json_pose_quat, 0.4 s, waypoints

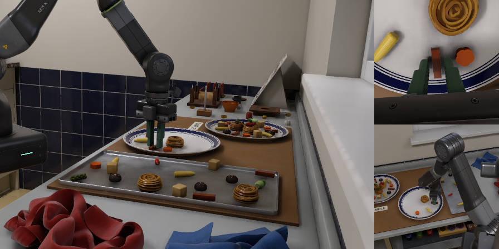R 379 342 33, 0 0 -100, 99 11 0, 22. Base. Camera 1138 -518 356, -59 78 -22, 79 61 6
{"arm": {"position": [0.379, 0.342, 0.033], "rotation": [0.002, -0.668, -0.744, 0.001], "gripper": 0.022}, "base": [0.000, 0.000, 0.000]}

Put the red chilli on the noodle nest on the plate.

{"arm": {"position": [0.413, 0.307, 0.076], "rotation": [-0.003, -0.549, -0.836, 0.002]}}
